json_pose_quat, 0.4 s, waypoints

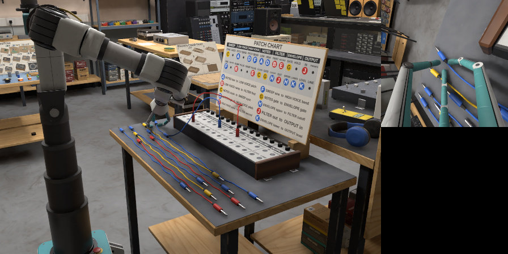R 450 217 16, 2 68 -73, -1 -73 -68, 23, tips 0 -19 199, 17 8 199, -15 8 199. Base. Camera -19 -1448 607, 34 88 -34, 93 -37 -2
{"arm": {"position": [0.450, 0.217, 0.016], "rotation": [0.365, -0.931, 0.009, -0.005], "gripper": 0.023, "thumb": [0.000, -0.019, 0.199], "index": [0.017, 0.008, 0.199], "middle": [-0.015, 0.008, 0.199]}, "base": [0.000, 0.000, 0.000]}

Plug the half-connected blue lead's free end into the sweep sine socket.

{"arm": {"position": [0.453, 0.219, 0.014], "rotation": [0.365, -0.931, 0.000, -0.001], "gripper": 0.027, "index": [0.015, 0.012, 0.199], "middle": [-0.018, 0.012, 0.200]}}
